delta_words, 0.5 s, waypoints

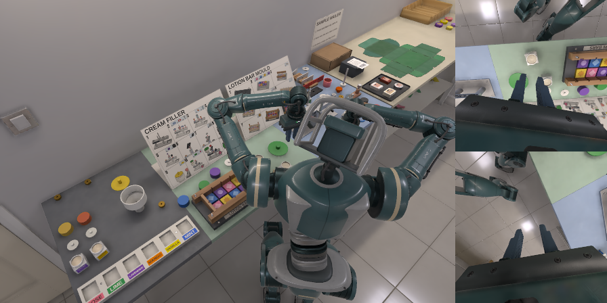R 444 889 827, -1 100 1, -37 -1 93, 35. L 228 832 837, 0 100 0, -93 0 -36, 22. Base. Camera 1056, -3 73 68, 100 5 0

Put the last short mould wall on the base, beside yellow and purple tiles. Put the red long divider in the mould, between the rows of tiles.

R left 1 tipaway 0 L left 1 tipaway 0 B531451470
